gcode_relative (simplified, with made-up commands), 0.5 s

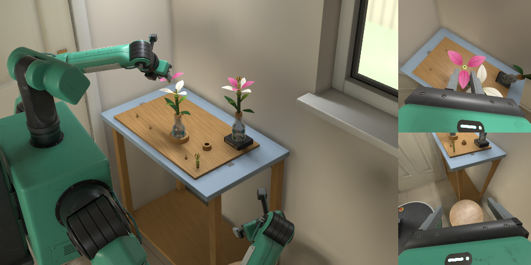R 545 -173 93, 22 75 -62, 97 -16 16, 110. L 611 505 253, 56 35 -75, 53 -85 0, 27. Base. Camera -153 -1129 1209, 40 73 -56, 86 -50 -3

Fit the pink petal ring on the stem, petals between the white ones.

T1 G91 G1 X0.1 Y-0.3 Z-0.1
T2 G91 G1 X-24.6 Y-71.5 Z18.6 A0.0 B-0.1 C4.9 S24.2
